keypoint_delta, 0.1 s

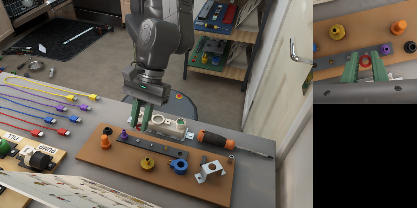R -46 446 413, -21 90 -39, -88 -1 47, 20. Camera 527, 0 67 74, 100 0 0

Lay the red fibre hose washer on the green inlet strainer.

R544497517506501502512502493
